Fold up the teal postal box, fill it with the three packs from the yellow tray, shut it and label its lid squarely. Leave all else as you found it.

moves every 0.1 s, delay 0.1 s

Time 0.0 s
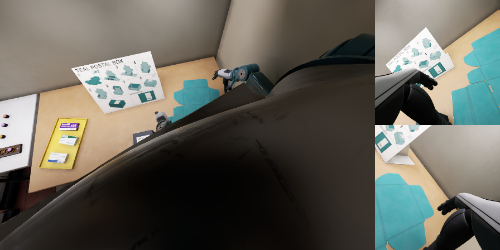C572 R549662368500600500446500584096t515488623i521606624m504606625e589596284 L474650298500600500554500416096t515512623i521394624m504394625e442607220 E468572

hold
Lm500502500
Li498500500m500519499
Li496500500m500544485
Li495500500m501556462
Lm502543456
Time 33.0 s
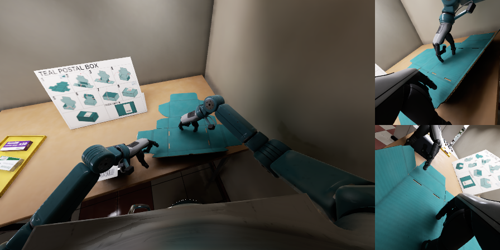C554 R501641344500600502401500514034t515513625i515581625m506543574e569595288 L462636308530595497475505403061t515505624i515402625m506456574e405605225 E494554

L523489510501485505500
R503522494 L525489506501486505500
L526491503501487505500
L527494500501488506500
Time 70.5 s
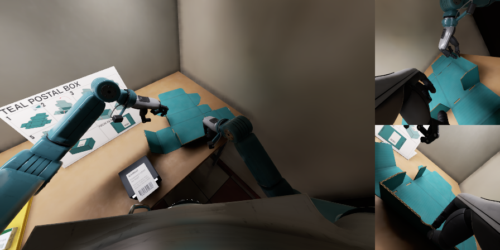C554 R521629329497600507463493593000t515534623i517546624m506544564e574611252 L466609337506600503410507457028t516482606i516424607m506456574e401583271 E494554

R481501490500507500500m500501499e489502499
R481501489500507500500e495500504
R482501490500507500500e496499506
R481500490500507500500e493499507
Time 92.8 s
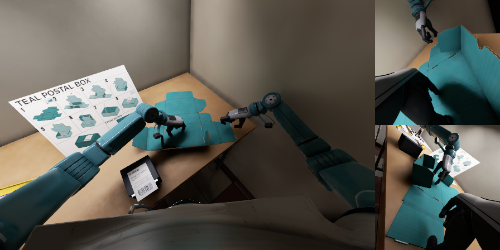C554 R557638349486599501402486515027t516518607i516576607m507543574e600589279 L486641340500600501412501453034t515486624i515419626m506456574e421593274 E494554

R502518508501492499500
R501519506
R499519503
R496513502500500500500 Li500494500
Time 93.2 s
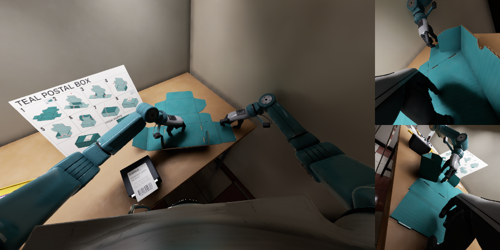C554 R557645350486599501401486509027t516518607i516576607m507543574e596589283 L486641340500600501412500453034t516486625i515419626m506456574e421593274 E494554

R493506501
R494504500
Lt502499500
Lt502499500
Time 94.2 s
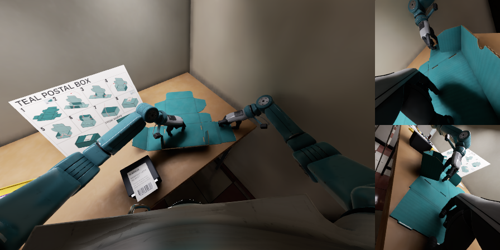C554 R555645350487599502401487509028t516516607i516576607m507543574e595589283 L486641341500600501412501452034t516487624i515420625m506456574e421593274 E494554

R493502500t501503499
R494500500
R494497500 Lt501499501
R493494501t502504498
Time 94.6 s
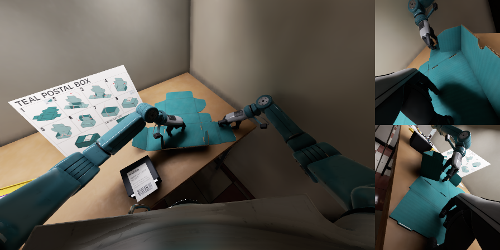C554 R555644350487599502401487509029t515516608i516576607m507543574e595589282 L486641340500600501412501452034t516487624i515420625m506456574e421593274 E494554

R493491501 Lt501498501
R492489500t502505497 Li499494500
R491488500
R490487500t502505497
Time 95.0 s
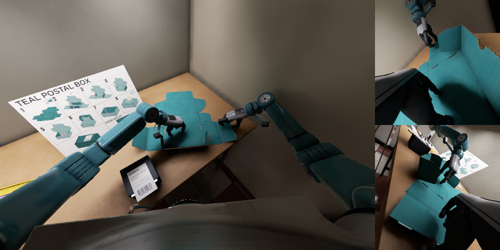C554 R554640350487599502401487509028t516516607i516576607m507543574e596589282 L486641340500600501412500452034t515487625i515420625m506456574e421593274 E494554

R488486500t502505497
R488487500
R490492500
Li500494501
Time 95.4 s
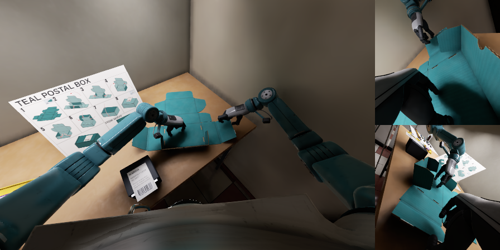C554 R552634350487599502401487509025t517520605i516576607m507543574e598588282 L486641340500600501412500452034t515487625i515419625m506456574e421593275 E494554

hold
Rt501501499
R494503500t501500499
R489499499t500499500
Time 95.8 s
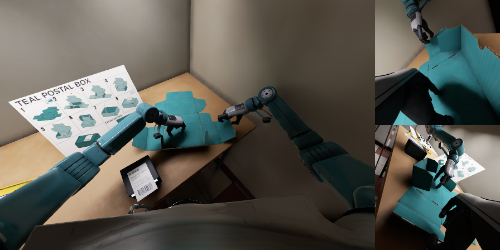C554 R552633350487599502401487509025t517520605i516576607m507543574e598588282 L486640340500600501412501452034t515487625i515420626m506456574e421593274 E494554

R482494497499500501500 Li500494500
R475491496t500499500
R472492497
R470496497 Lt502498500
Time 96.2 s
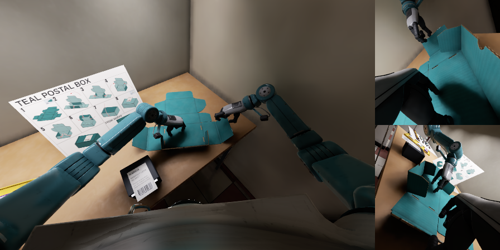C554 R545628349486599502401486509026t516519606i516576607m507543574e597588283 L486641341500600501412500452034t515487625i515420626m506456574e421593275 E494554

R469501497t502499500
R470507497
R473512497t502497501
R478510499 Li500495500
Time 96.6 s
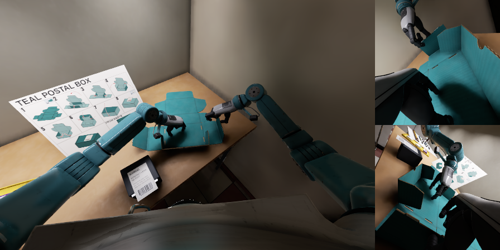C554 R533629347486599501401486509026t517518606i516576607m507543574e592590284 L486640340500600501412501452034t516487624i515419625m506456574e421593274 E494554

R483510499t500498500
R489508500 Lt501499500
R497504501t499499500
R509499503t499500500
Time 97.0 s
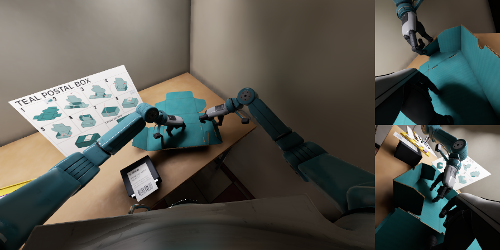C554 R529631346486599501401486509028t517517607i516576607m507543574e590592284 L486641340500600501412501452034t516487624i515419625m506456574e421593274 E494554

R520497505 Lt501499501i500495500
R529501506
R532506505 Li500496500
R530510505
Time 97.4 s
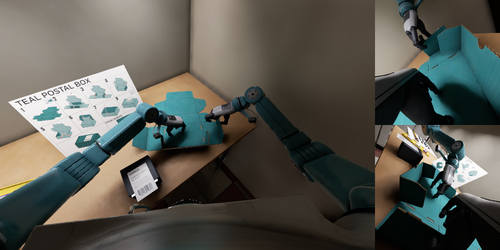C554 R541631348486599501401486509028t516517607i516576607m507543574e594590283 L486641340500600501412500452034t516487624i515419625m506456574e421593274 E494554

R524512504t500501500
R515510503
Li500496501
hold
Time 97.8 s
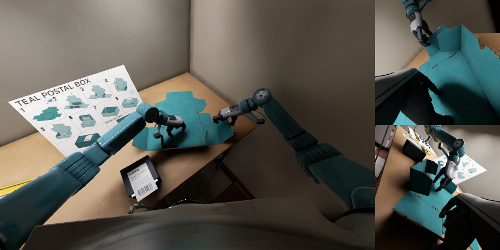C554 R546634348485599501401485509027t516517607i516576607m507543574e596589282 L486641340500600501412500452034t516487624i515419625m506456574e421593274 E494554

hold
hold
hold
R499501502
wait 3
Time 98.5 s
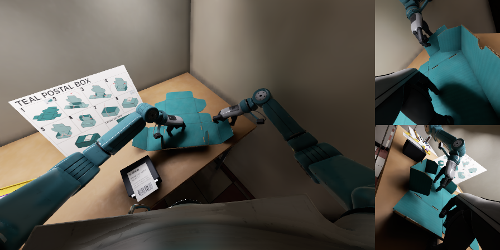C554 R546634348486599501401486509027t516518607i516576607m507543574e596589282 L486641340500600501412501452034t516487624i515420626m506456574e421593274 E494554

R507492500499499501500
R513482500 Lt500498501
R510471506500499502500
R500466514501498502500 Li499495500
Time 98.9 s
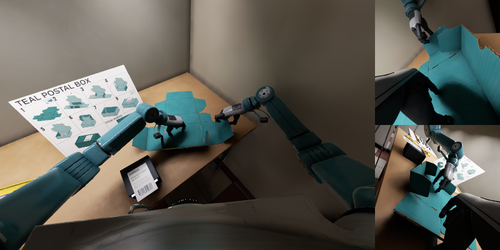C554 R549629348485599500402485508027t516518607i516576607m507543574e599587283 L486640340500600501412501452034t516487625i515420626m506456574e421593274 E494554

R484475524502499501500
R469491530504501499500
R465509533506503498500
R467522533506504498500
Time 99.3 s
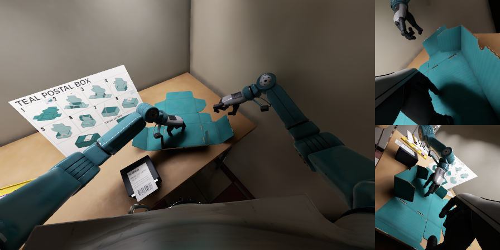C554 R541620358484599505402484507027t516518607i516576607m507543574e590584291 L487640340500600501412500452034t515487625i515420626m506456574e421593274 E494554

R474533531507505497500 Lt501499500
R482540527507505496500 Li500496500
R489542521506504497500
R494539515505503498500
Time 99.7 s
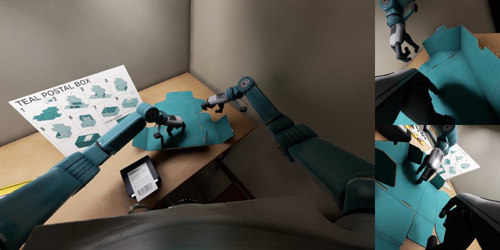C554 R531634370489598515402487512027t516518607i516576607m507543574e577585296 L487641340500600501412500452034t515487625i515420625m506456574e421593274 E494554

R497531509
R498522504502501499500
R496512501 Li500496500
R495506500
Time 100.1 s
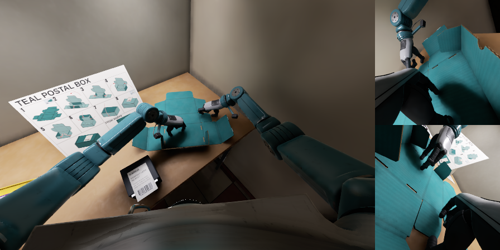C554 R529645373490598519402488513027t516518607i516576607m507543574e573585297 L487641340500600501412500452034t515487624i515420625m506456574e421593274 E494554

R495503501 Li501496500
hold
hold
Lt501498500
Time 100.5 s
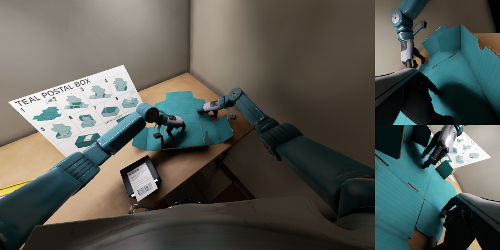C554 R529645373491598519402488514028t516516607i516576607m507543574e572585297 L486641341500600501412500452034t516487624i515419625m506456574e421593275 E494554

R496503501
R494503501
R493503500t501502499 L497519497499500500500i500496501
R492503500
R493502500 L497520497
R494499501
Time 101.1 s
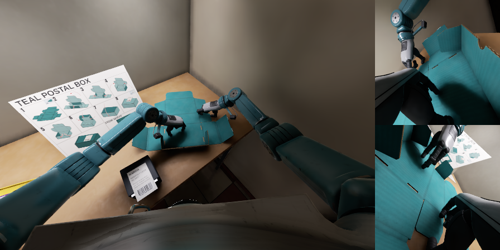C554 R528645373491598519402489514029t515516607i516576607m507543574e572586297 L486641341500600501412501452034t515487624i515420625m506456574e421593274 E494554

R494497501t501504498 Lt501497501
R494494501
R493492500
R492491500t502505497
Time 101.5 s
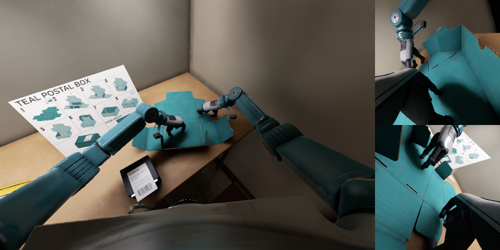C554 R528643373491598519402488514028t515516607i516576607m507543574e573586296 L486641341500600501412501452034t516487624i515420625m506456574e421593274 E494554

R491489500
R491488500
R489488500
R489490500 Lt501497500
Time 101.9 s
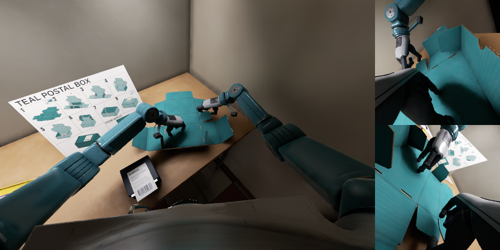C554 R527638373491598519402488514026t516518606i516576607m507543574e575585296 L486641341500600501412500452034t516487625i515420625m506456574e421593274 E494554

R491495500
Lt501497500
Rt502501499 Li500495500
Rt502500499
